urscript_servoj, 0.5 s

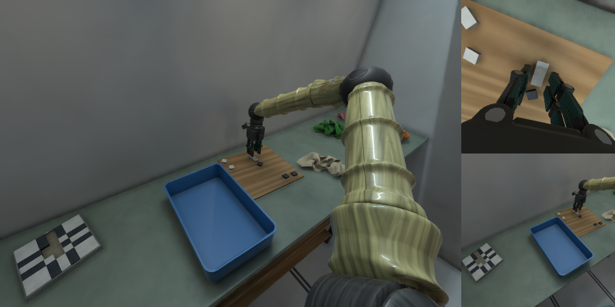R joints 122 55 24 77 -59 -59 5, 774 -657 67, 0 0 -100, -5 -100 0, 35. Torso joints 663. Base. Camera 123 -52 706, 66 -46 -60, -57 -82 0
servoj([2.1372, 0.9620, 0.4124, 1.3352, -1.0365, -1.0335, 0.0831])
rq_move(175)
set_torso([0.663])
set_base([0.000, 0.000, 0.0000])

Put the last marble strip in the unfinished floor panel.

servoj([2.0918, 0.9528, 0.4130, 1.3154, -1.0218, -0.9978, 0.0781])
set_base([0.000, 0.000, -0.0001])
